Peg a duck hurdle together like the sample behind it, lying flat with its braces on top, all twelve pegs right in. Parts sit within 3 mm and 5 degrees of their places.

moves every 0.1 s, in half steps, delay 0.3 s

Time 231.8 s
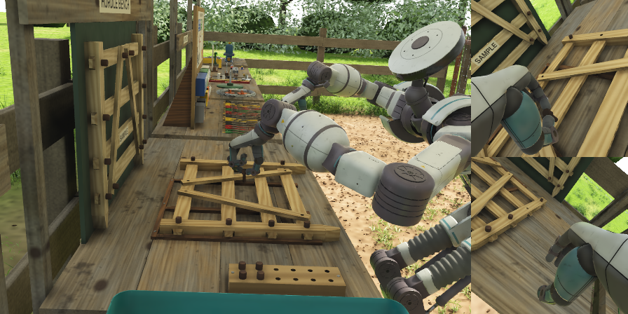C517 R569608741500600501402500481052t521522653i530594655m505594655e686583810 L515623606498600501584502447004t524460633i527427635m509445581e597594499

L480498610
L480500610e439496589
L483500611e443492590
L485500611e448494593
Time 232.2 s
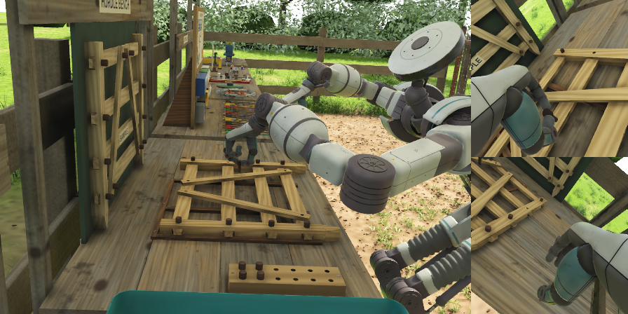C517 R569608741500600501402500481052t521522653i530594655m505594655e686583810 L511623630498600501584502447004t524460633i527427635m509445581e583594516

L482502610e453498595
L480500610e456494599
L482500610e461494599
L482500610e466494602
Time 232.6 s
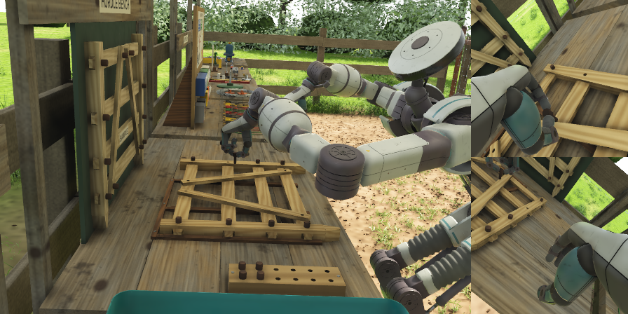C517 R569608741500600501402500481052t521522653i530594655m505594655e686583810 L508623654498600501585502447004t524460633i527427635m509445581e571593536

L483502605e473494598
L486514581
L493524552
L496520522
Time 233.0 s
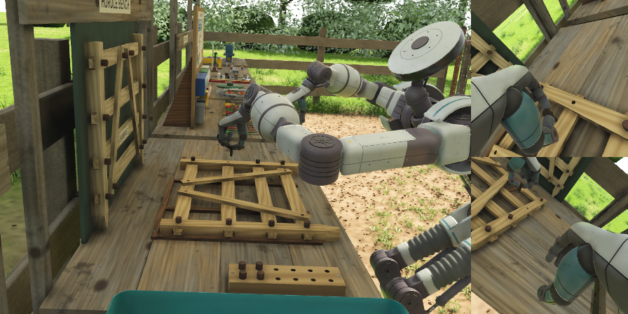C517 R569608741500600501402500481052t521522653i530594655m505594655e686583810 L504623678498600501585502447004t524460633i527427635m509445581e564591558

hold
hold
hold
L498514501
